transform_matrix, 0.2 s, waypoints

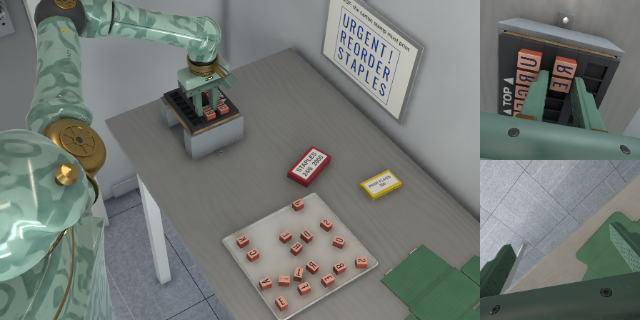R 467 -227 262, 0 0 -100, 0 100 0, 110. L 268 642 108, 1 0 -100, -84 -54 -1, 27. Base. Camera 365 -373 1066, -1 66 -75, 100 2 0
right matrix: -1.000 0.000 -0.001 0.467 0.000 1.000 0.000 -0.227 0.001 0.000 -1.000 0.262; gripper: 0.110
left matrix: 0.536 -0.844 0.008 0.268 -0.844 -0.536 0.001 0.642 0.004 -0.008 -1.000 0.108; gripper: 0.027
base: 0.000 0.000 0.000

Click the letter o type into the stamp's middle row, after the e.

left matrix: 0.533 -0.846 0.009 0.270 -0.846 -0.533 -0.008 0.639 0.011 -0.003 -1.000 0.126
